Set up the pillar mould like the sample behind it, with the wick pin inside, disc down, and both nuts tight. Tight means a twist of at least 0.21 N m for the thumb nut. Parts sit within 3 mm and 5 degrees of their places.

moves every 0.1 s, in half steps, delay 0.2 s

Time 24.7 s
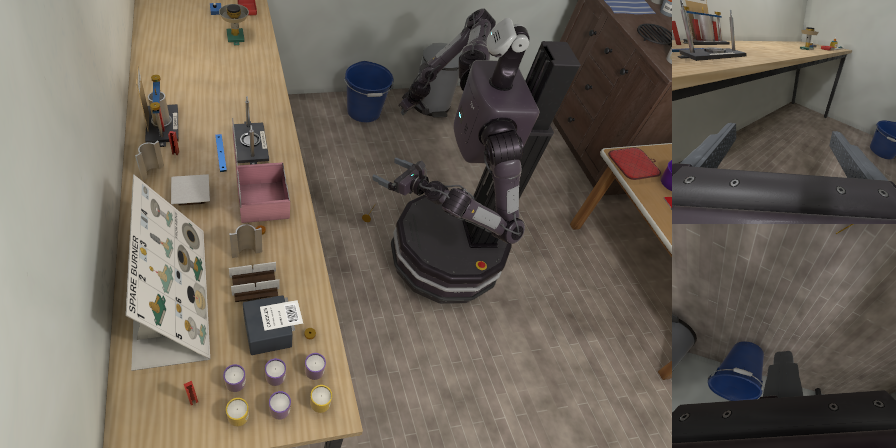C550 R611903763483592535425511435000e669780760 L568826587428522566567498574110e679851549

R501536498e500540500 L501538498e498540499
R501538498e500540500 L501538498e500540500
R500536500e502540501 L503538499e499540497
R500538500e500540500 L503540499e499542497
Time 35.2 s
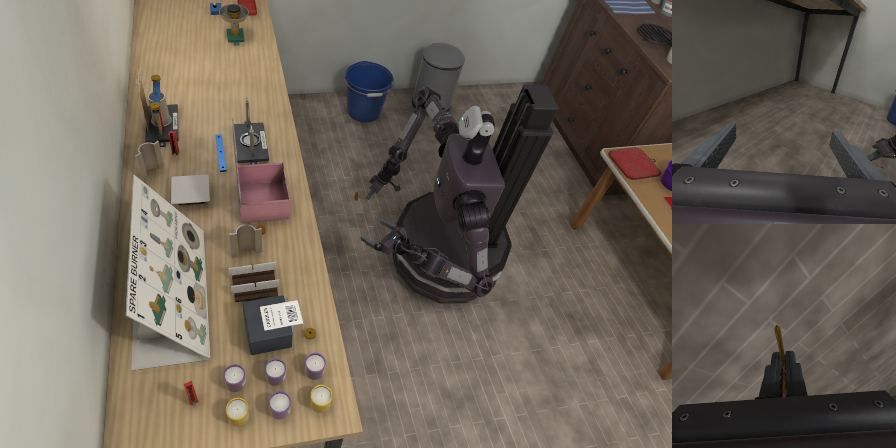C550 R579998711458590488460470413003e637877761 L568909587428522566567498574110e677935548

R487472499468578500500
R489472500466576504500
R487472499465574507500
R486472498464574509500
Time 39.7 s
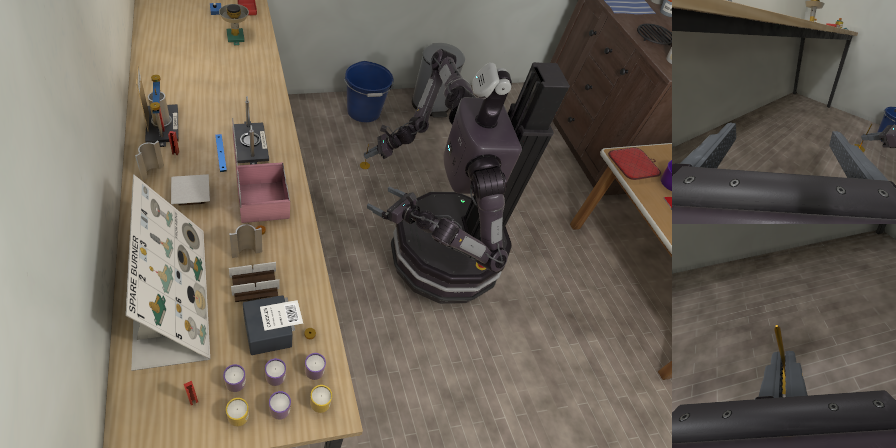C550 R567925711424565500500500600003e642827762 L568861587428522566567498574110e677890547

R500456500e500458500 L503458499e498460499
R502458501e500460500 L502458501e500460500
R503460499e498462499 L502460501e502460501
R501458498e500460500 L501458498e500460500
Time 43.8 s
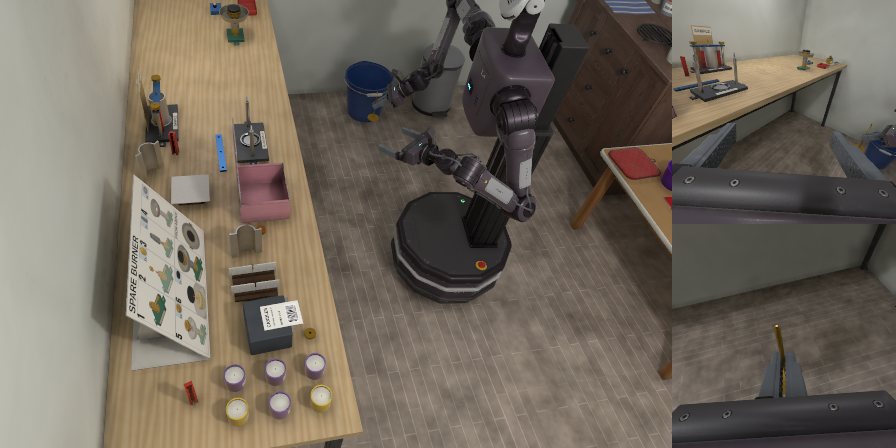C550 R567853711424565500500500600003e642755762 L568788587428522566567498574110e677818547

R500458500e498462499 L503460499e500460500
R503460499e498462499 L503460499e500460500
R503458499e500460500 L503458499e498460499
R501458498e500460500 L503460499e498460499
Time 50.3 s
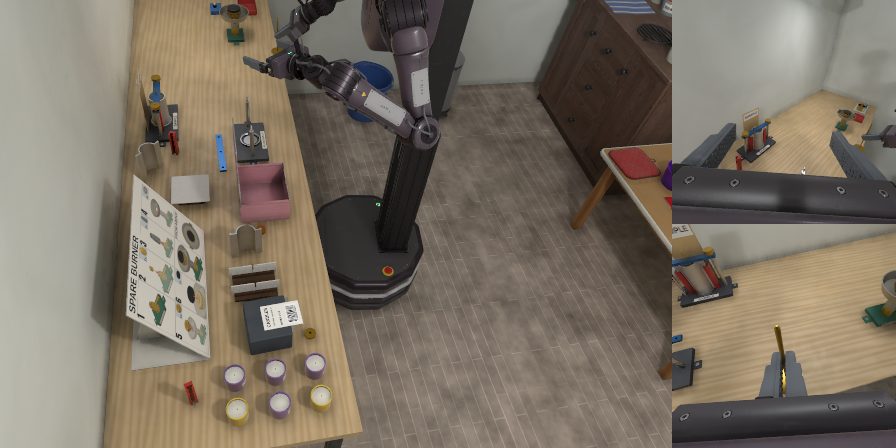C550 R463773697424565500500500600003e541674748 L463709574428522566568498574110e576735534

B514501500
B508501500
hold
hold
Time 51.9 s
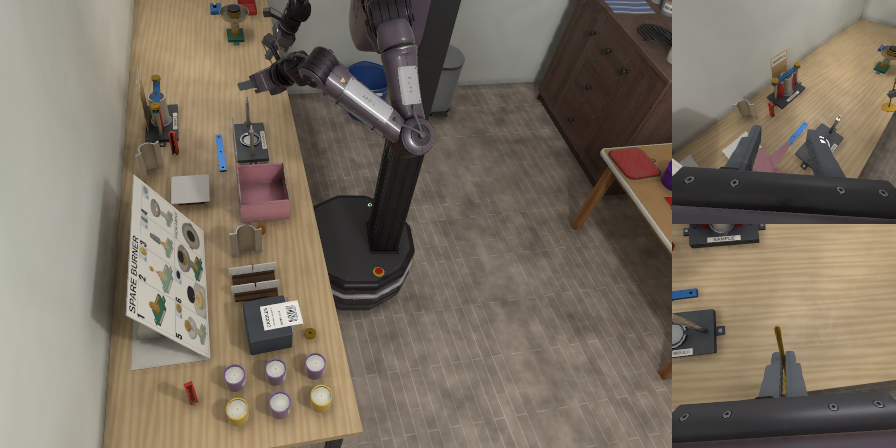C550 R459781674451587498484493599003e518684743 L457724559434559547563509577052e564718507

R514528396494474500500 L519564426465486470500e457404448
R512524397488474508500 L526560424473484472500e468408461
R508522400484476519500 L532558427483484474500e485442479
R506520405481476527500 L534556427492482477500e505476493
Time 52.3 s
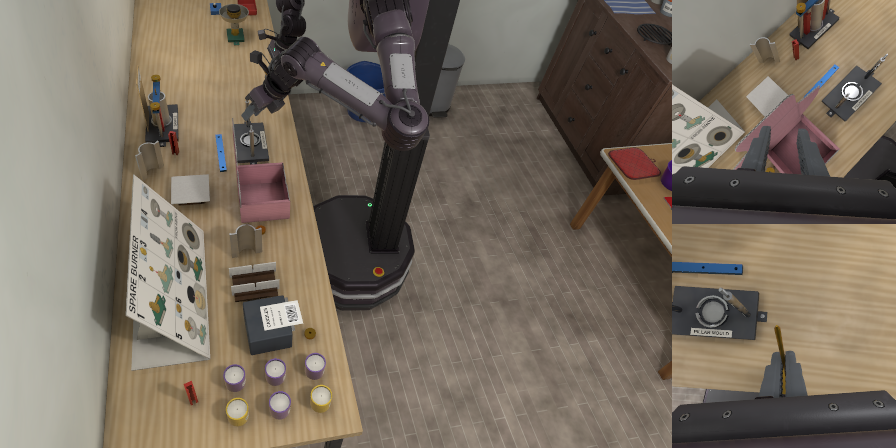C550 R461788649461591488464497593003e503696732 L460741541451586516559518579030e556695490

R504516415479478530500 L531552430499480480500e516490498
R502512421478482534500 L526550435502480484500e514498502
R499514428480484533500e501554460 L522552436503480486500e514504503
R491520442485488526500 L515560431499482487500e500498500
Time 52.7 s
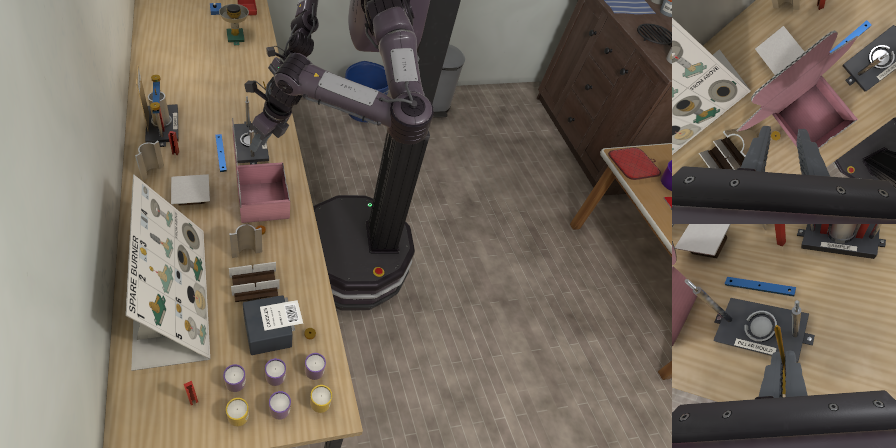C550 R462793628448579468448501586003e499704725 L466753525465593506550513586030e556688488

R485526457490492520500 L507570429495484487500
R485524474 L493574432489488489500e463486491
R489518491498500504500 L482578432484490491500e458510498
R494508500 L474578431481492494500e462550513
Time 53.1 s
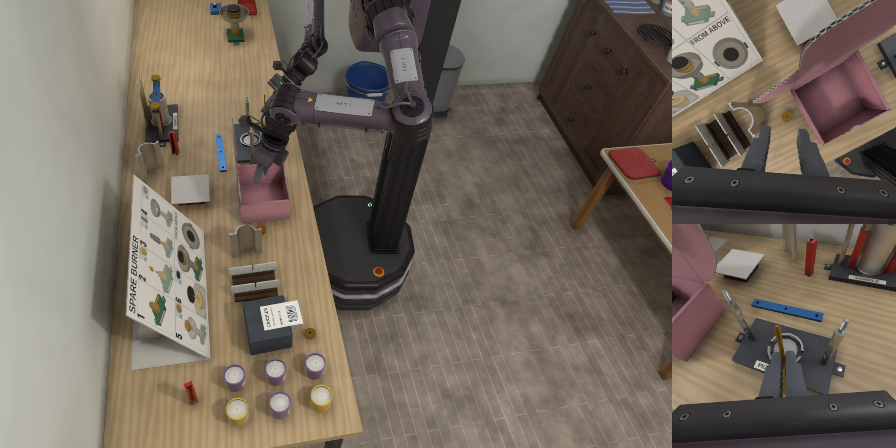C550 R460798616439566456441500581003e499715716 L468768509474597501539509592030e557687488

L475576440483496495500
L482562458486498497500
L489540474488498497500
L496518490
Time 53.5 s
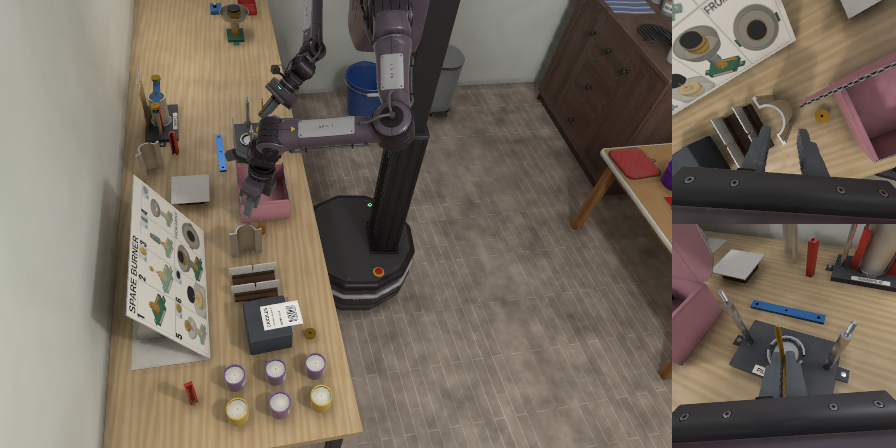C550 R458800615438565456442500581003e498716713 L463786494480597488535519592030e549695490

hold
hold
hold
hold
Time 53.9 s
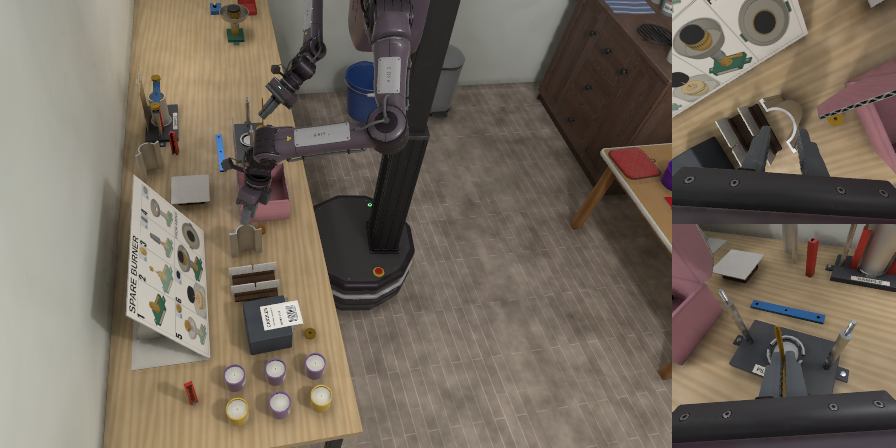C550 R459800615438565456442500581003e498716713 L461789492481597484535522591030e546700492

hold
R503500503 L505496504
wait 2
R504498502
hold
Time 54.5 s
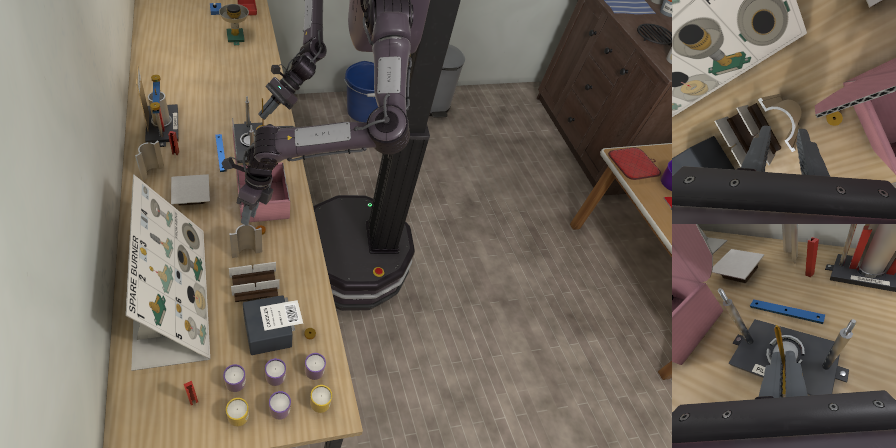C550 R459800615438565456442500581003e498716714 L462789492481597484535522591030e547700492

hold
R496500498
R486502492
R476506484
R468510478
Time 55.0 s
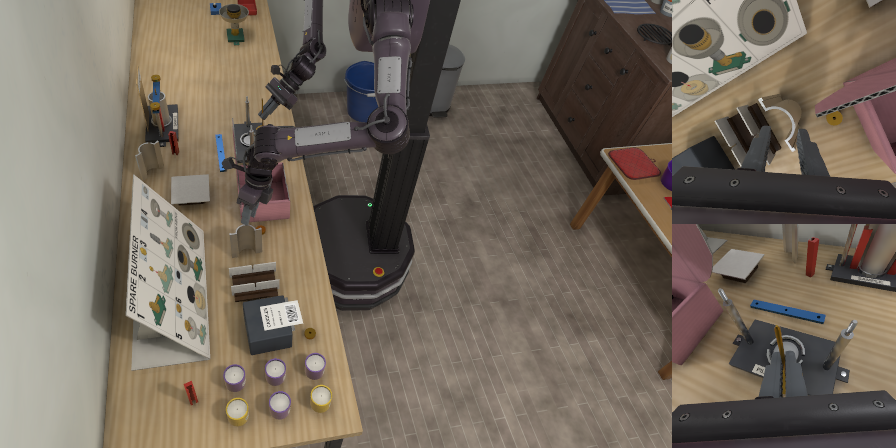C550 R458800614438565456442500581003e498717713 L462789492481597484535522591030e547700492

R465512475
R464510477
R476510484
R491510494
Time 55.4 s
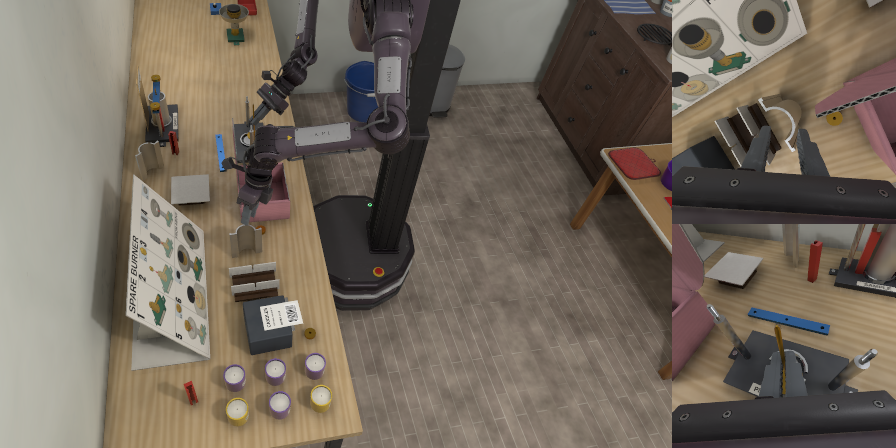C550 R451802610438565456442500581003e496719708 L462789492481597484535522591030e547700492

R501510503
R505506504
R504504502
hold
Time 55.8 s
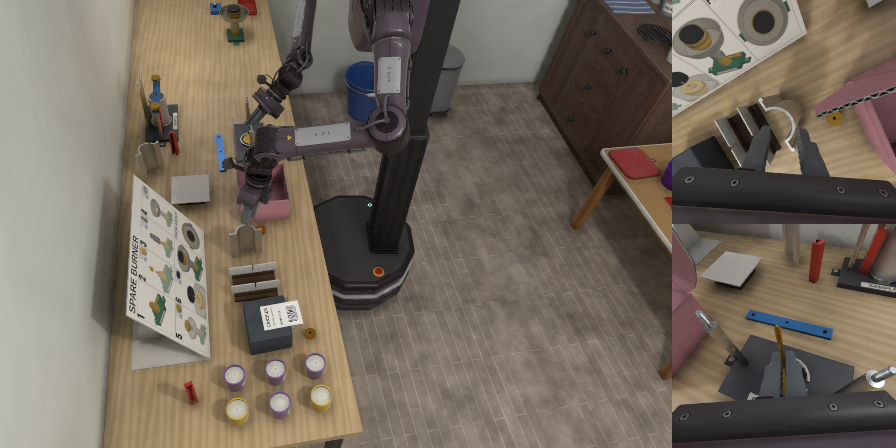C550 R448805607438565456442500581003e495720705 L462789492481597484535522591030e547700492

hold
L502500501501500498500
L503510503508500490500
L507522505516500481500
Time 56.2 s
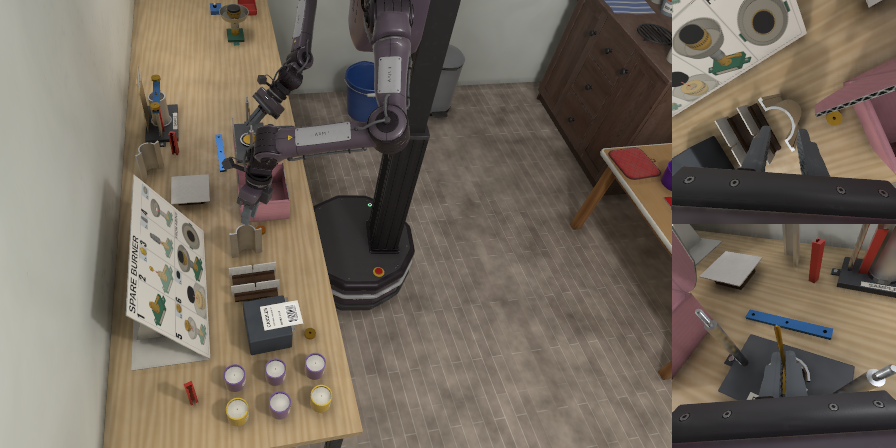C550 R448805607438565456442500581003e495720705 L462789492481597484535522591030e547700492

L506534507519502475500
L505542509519502475500
L503544508513500484500
L504540506504500495470
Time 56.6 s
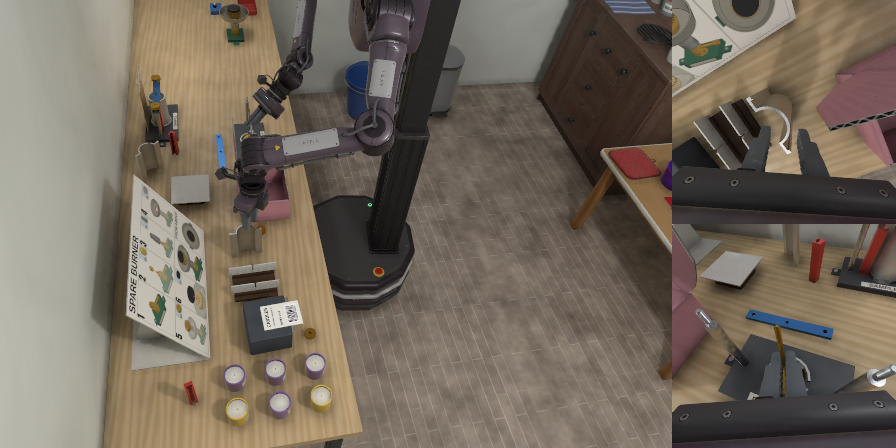C550 R448805607438565456442500581003e495720705 L462796492495600496537506593030e539706495

L506532502
R503502503 L504522500
L502510501
hold
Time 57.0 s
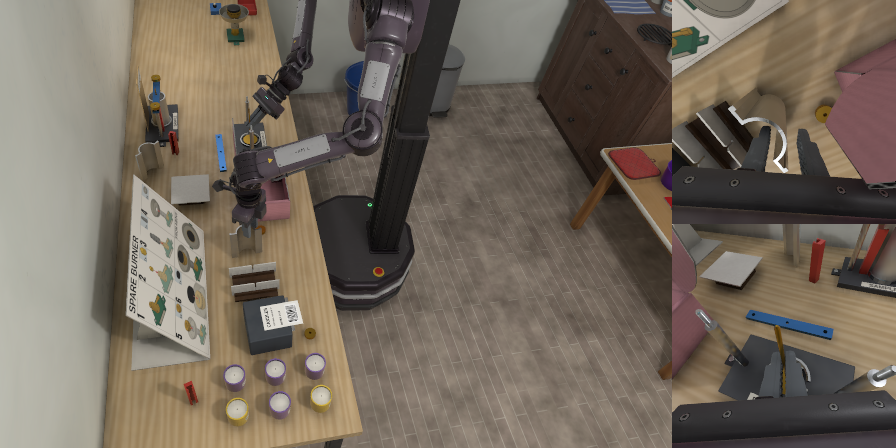C550 R448805607438565456442500581003e495720705 L463804493500600500538500593030e533711499

L501498503
hold
hold
hold
R501498503
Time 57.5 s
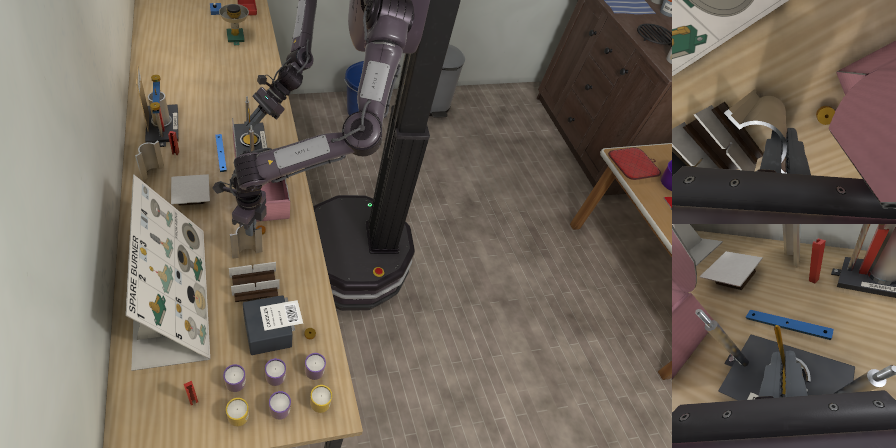C550 R448805607438565456442500581003e495720705 L463805493500600500538500593005e533711500

hold
L501498503500500500500
hold
R502498501500500500517
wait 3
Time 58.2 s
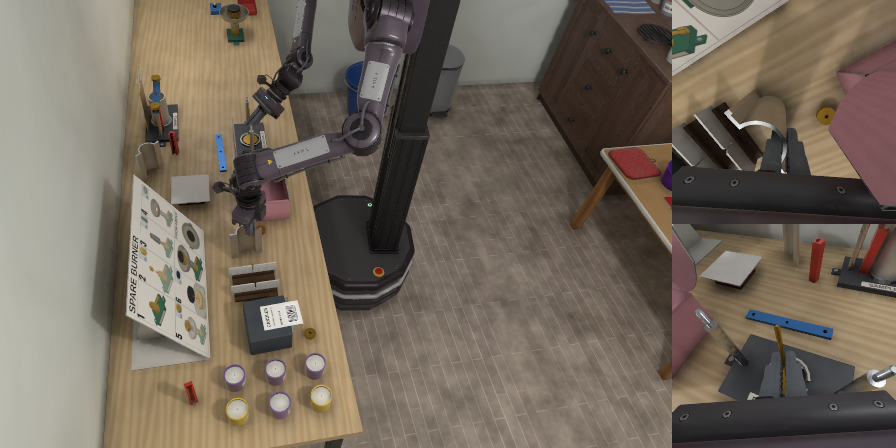C550 R448805607438565456442500581003e495720705 L463805493500600500537500593005e533711500

hold
hold
R508496507 L504490502
R523490518 L504472502
R538482528501500498500 L512450498496492500500
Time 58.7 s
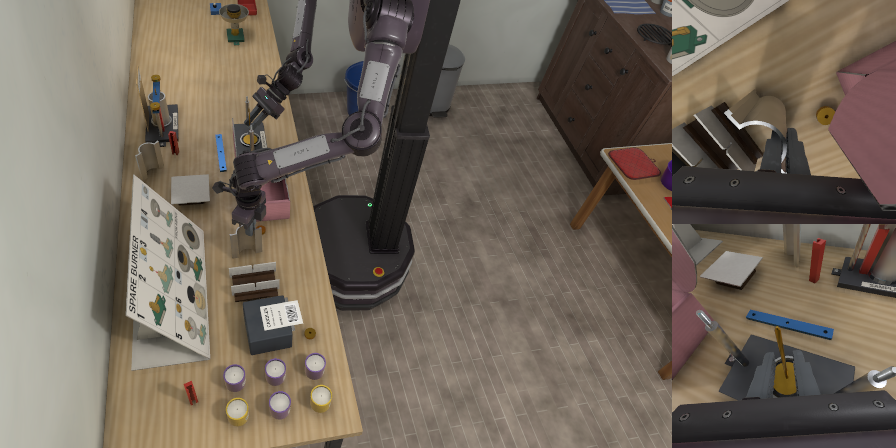C550 R448805607438565456442500581020e495720705 L463805493500600500537500593005e533711500

R552474543506498496500 L534434490488474504500
R559474552513496490530 L556426484480460507500
R556484559525494480500e503460546 L569428485477456508500
R552492564535492473500e499458540 L565438499479464509500e547422465
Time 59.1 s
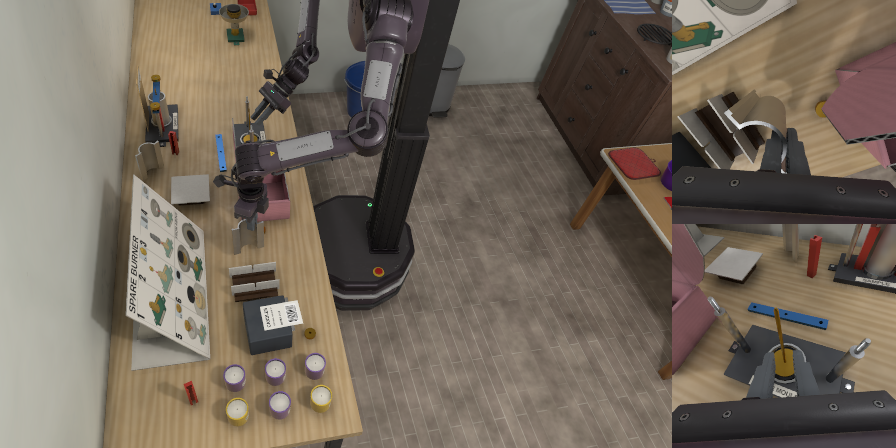C550 R453802612439566456442500581020e498717712 L464798492499600497533503594005e538706496

R549494572537488472500e506464537 L548452526485486509500
R551494581535486478500e514468536 L530464558494510509500
R554490589529484486500e520464541 L518476587502536505500
R558488591524482495500e528458544 L511484606506552502500
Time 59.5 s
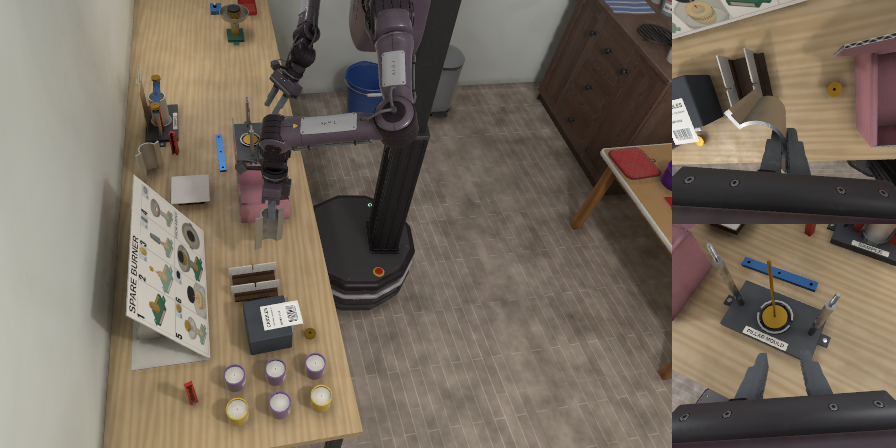C550 R467799627455585471435492576044e500709722 L479783492495598480505520598005e550689488

R560488591522482498500 L509486611506558502500
R555490583522484500500 L506486613504558506500
R543492565517488500500 L504488612501558507500
R528494542511492500500 L504488612501560507500
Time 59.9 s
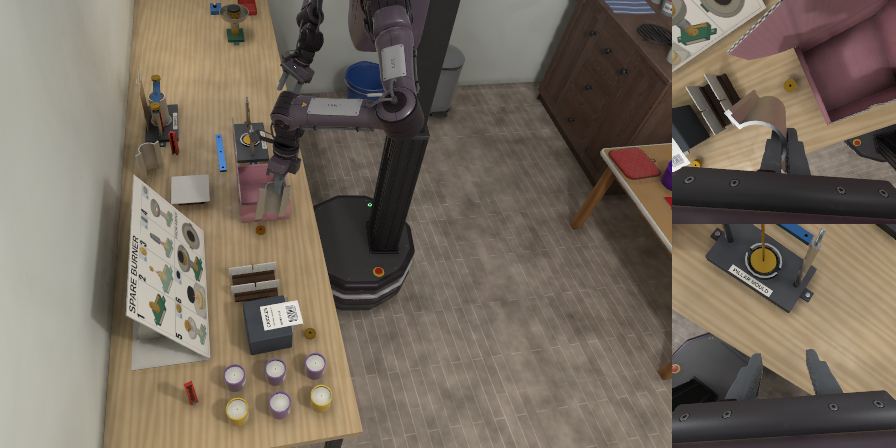C550 R479796646463592484425482564050e506699732 L481779514486598486538518591005e550685487

R512498518 L503488609501560509500
R502500505 L503488609498558510500
L504488612497558512500
L502490611495556511500e487576538
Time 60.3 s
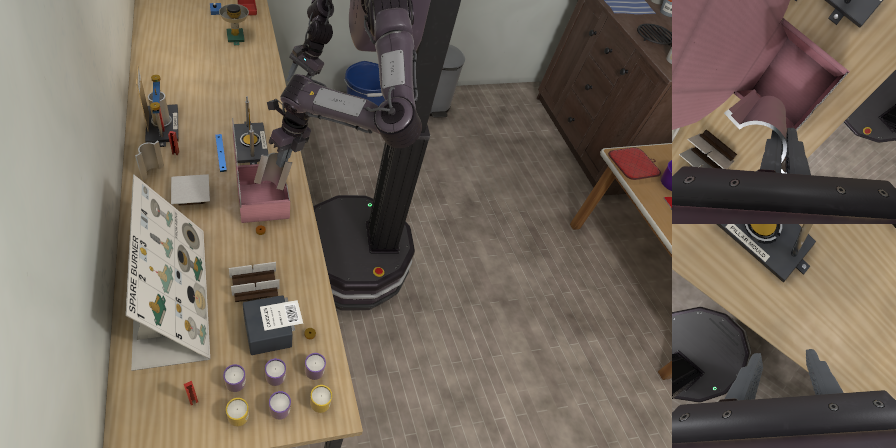C550 R485795656464593489421476557050e511694737 L481776538476597495573521565005e550694489

L497494607493552508500e470592553
L493498597491548505500e445580555
L491504576491538501500e429554547
L488508560493528497500e421532541
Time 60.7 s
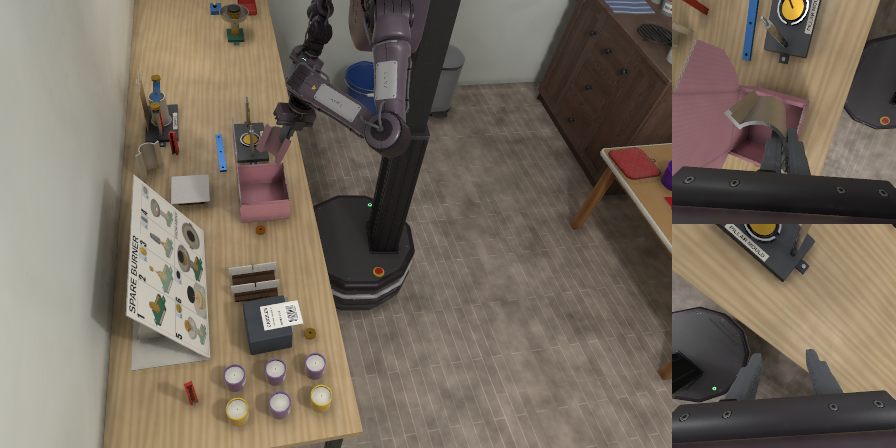C550 R485795656464593489422476557050e511694737 L481775559469595503590529533005e546711498

L489506554493524497500e402502529
L489508549493522495500e382472519
L487510542492520493500e382456519
L487510538492518493500e395458529
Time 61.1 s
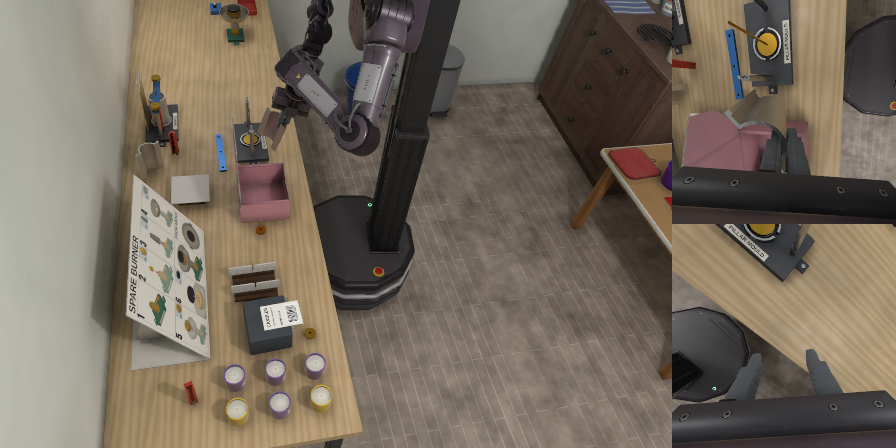C550 R485795656464593489422476557050e511694737 L478776578470595505595530502005e528718507

L487510538492518493500e411466537
L482516544489520489500e408468556
L469524561486526481500e395464589
L458532576482532475500e394460617
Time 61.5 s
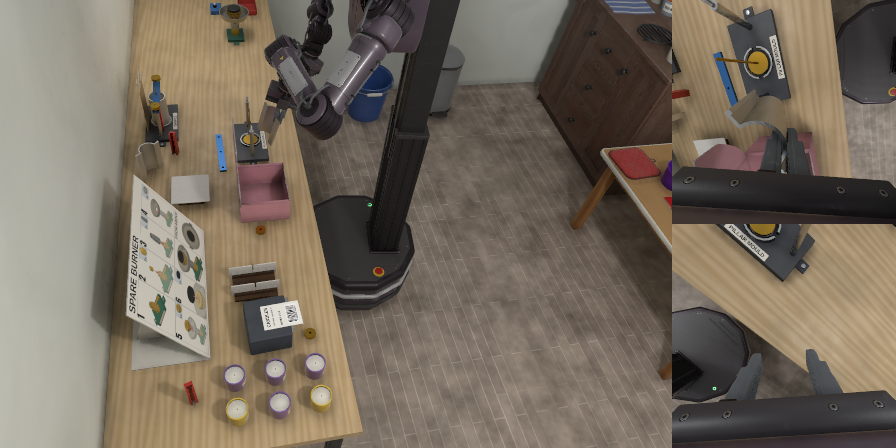C550 R485795656464593489422476557050e511694737 L474779587477597503596524487005e505710513

L455536579483534472500e410456632
L455536568486530475500e432454624
L458534545492520484500e457462595
L464530520497512492500e476470564
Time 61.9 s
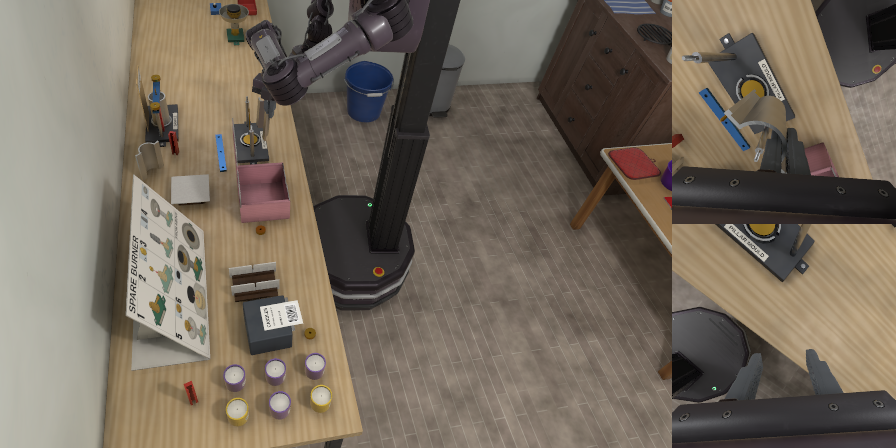C550 R485795656464593489422476557050e511694737 L466787602495600494593503463005e483701537

L473524502e488478536
L483516495e492484519
L493508495e495494511
hold
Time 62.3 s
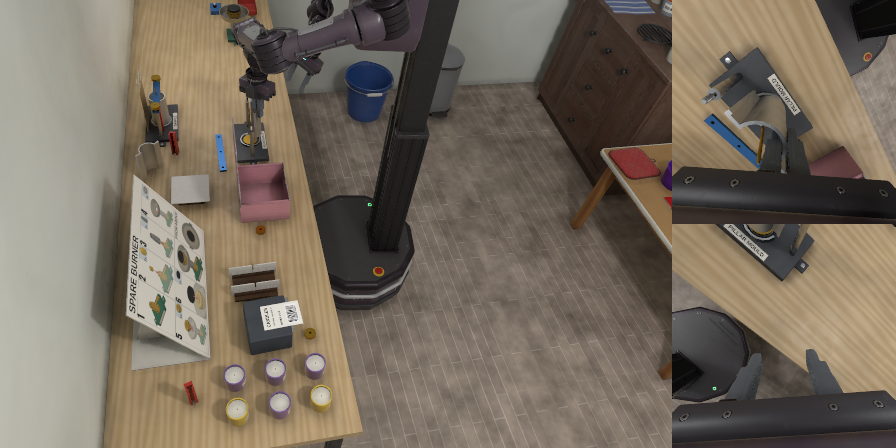C550 R485795657464593489422476557050e511694737 L458793608502599489588493453005e476694552

hold
hold
hold
hold
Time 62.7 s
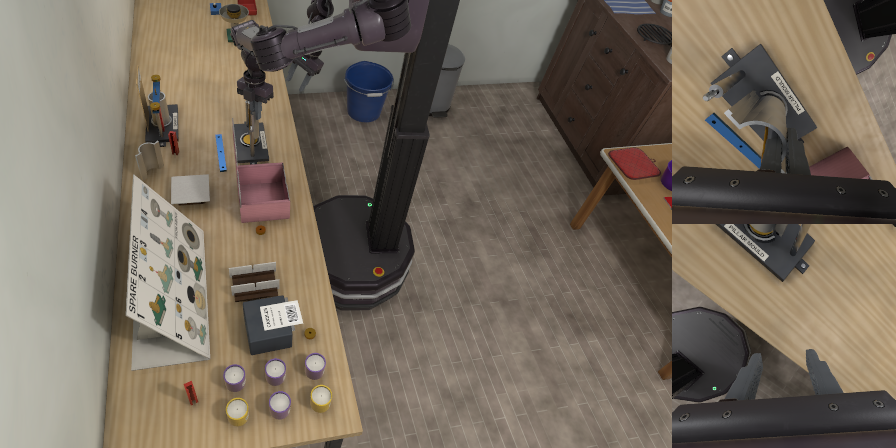C550 R485795656464593489422476557050e511694737 L456795608502599490588493454005e475693553

R504498495 L502498494
R504500495 L503498493
L502498494
hold
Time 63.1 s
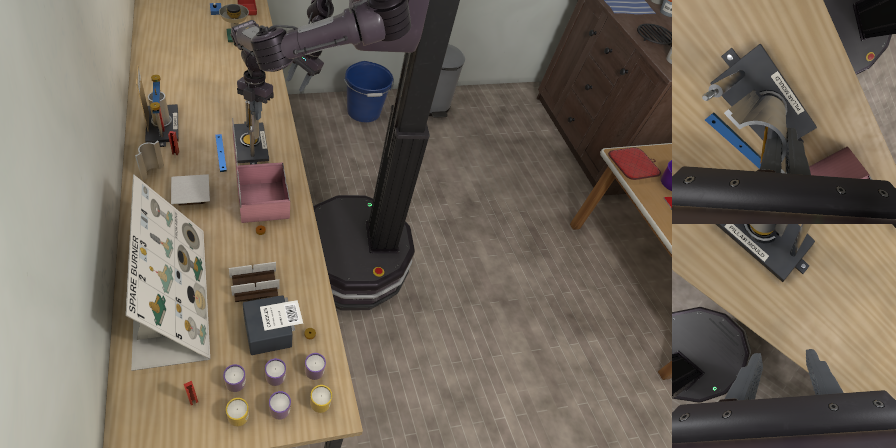C550 R485795656464593489422476557050e511694737 L456795608502599490588493453005e475693553

R503498499
hold
L501502498500504500500
L499510497501508498500
L499516497501506498500
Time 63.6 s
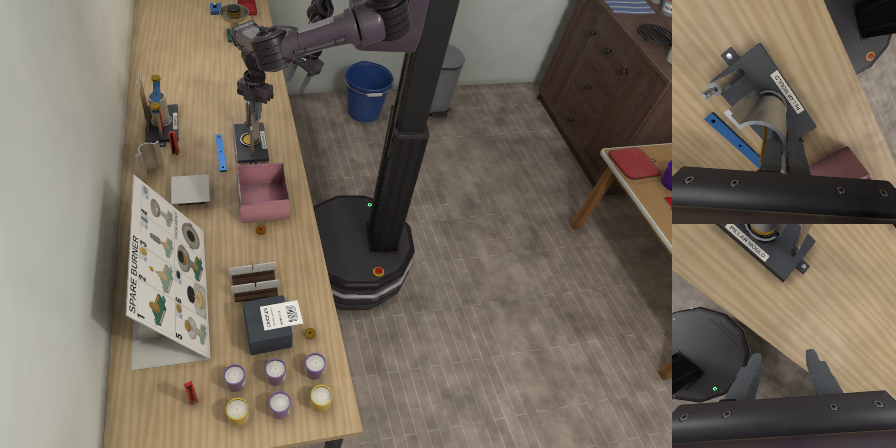C550 R485795656464593489422476557050e511695737 L456795607502599490588493453005e475693552

L498518499500504500500
L501514498502504501500
L502510494
L501508492506500500500
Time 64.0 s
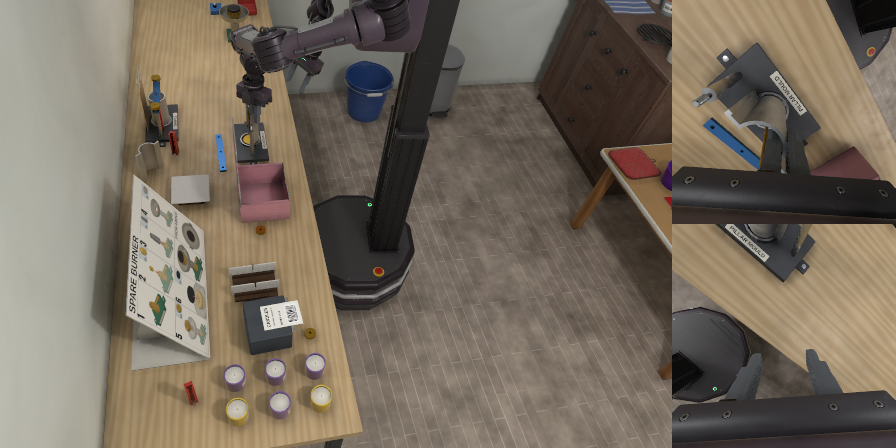C550 R485795656464593489422476557050e511695737 L455799607502599490586493449005e476694554

R503500497 L502506490510500502500
L503506488512500503500
L505506489510500502500
L503504493506498500500
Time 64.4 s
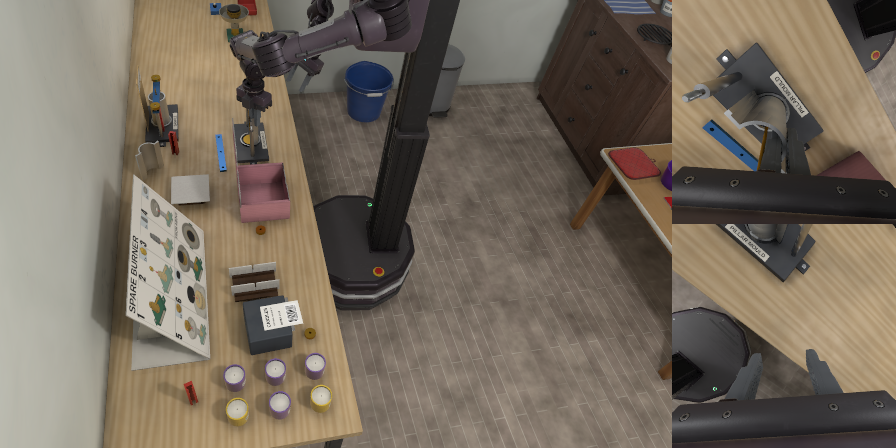C550 R485795656464593489422476557050e511695737 L455801606501600496585497448005e477695550

L503502497502498501500
hold
hold
hold
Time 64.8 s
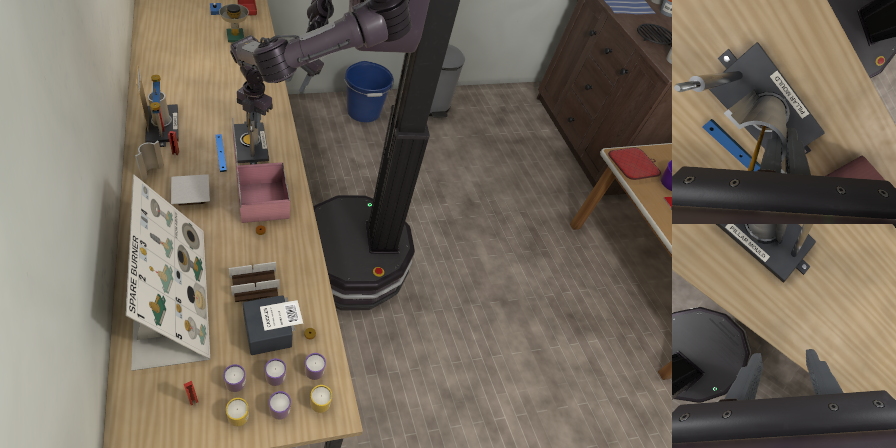C550 R485795656464593489422476557050e511695737 L455802605500600500586500449005e478696545

L501498498
hold
hold
hold
hold
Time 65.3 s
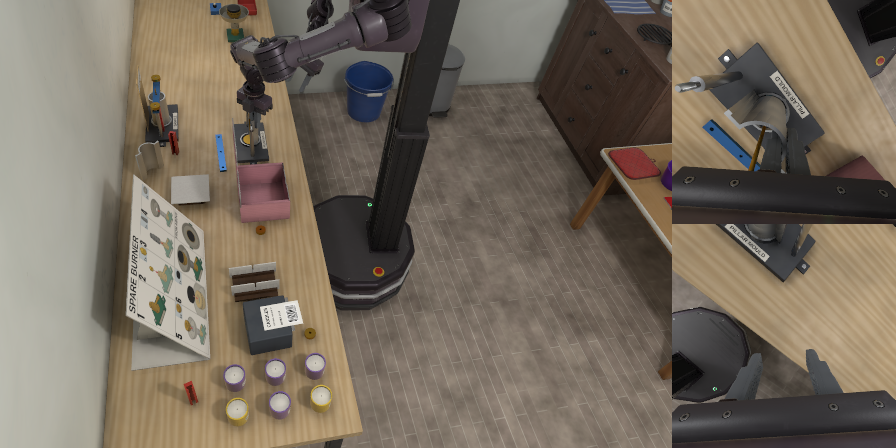C550 R485795656464593489422476557050e511695737 L455802605500600500586500449005e478695545

L503500497500500500510
L503500497500500500508
hold
hold
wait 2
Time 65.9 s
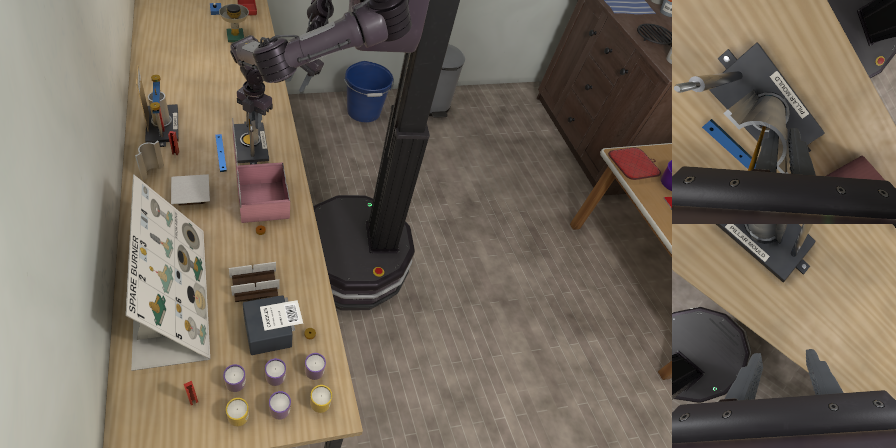C550 R485795656464593489422476557050e511695737 L455802605500600500586500449013e478696544

L503488499
L501470498
L501448498
L503428499502500501500
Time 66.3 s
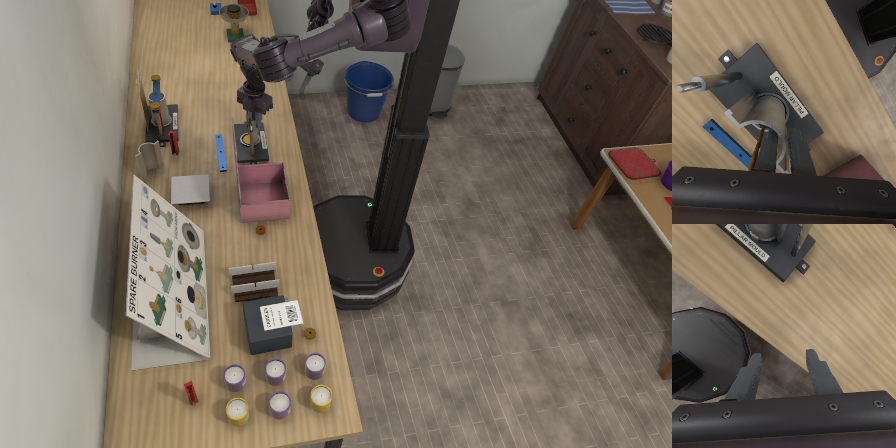C550 R485795656464593489422476557050e511695737 L455800605501600500586499449013e478695544

L503414499504494506500
L501408498508486516500
L499408497515478526517
L497408497523470533500
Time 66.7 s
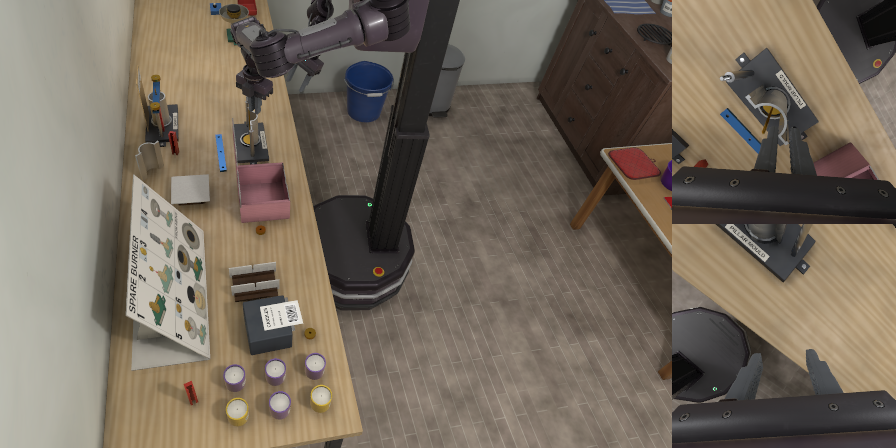C550 R485795656464593489422476557050e511695737 L455786605498600501587502450013e476688539

L503414493525466534500
L513426484525464528500
L516446483520470519500
L510474491510486508500
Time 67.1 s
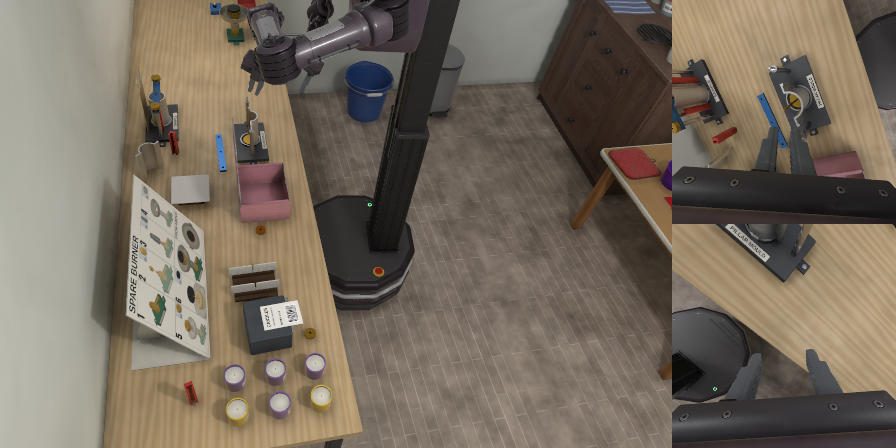C550 R485795656464593489421476557050e511695737 L455764604471595515592532476015e481682524

hold
L502502501500500500500
hold
L503500499
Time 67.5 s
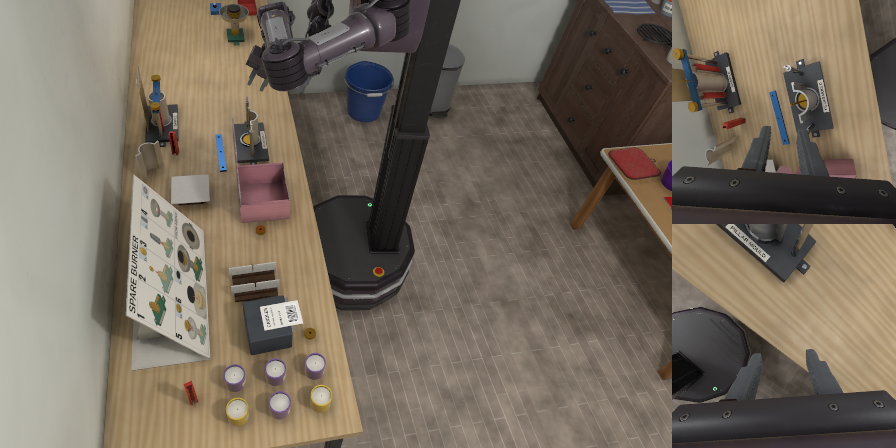C550 R485795656464593489422476557050e511695737 L457759602464591518591539487030e485680517

hold
hold
hold
L503498499
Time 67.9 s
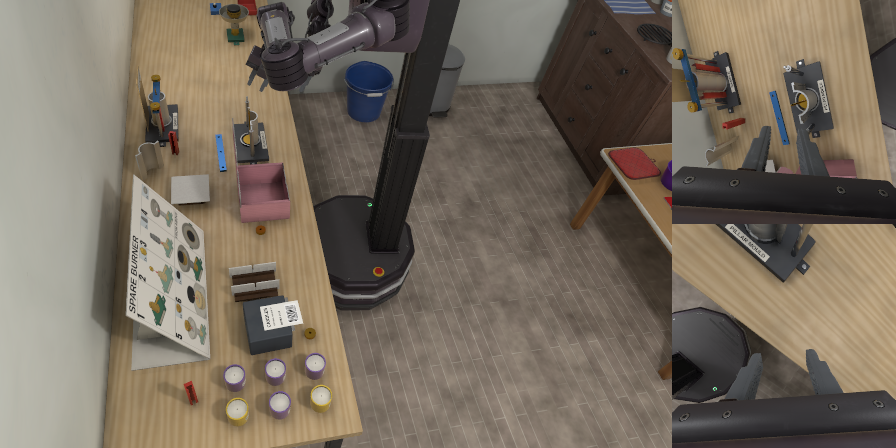C550 R485795656464593489422476557050e511695737 L457759602464591518591539487030e485680517

B500500497
B501498488
B502496475
B503494461
B504492449
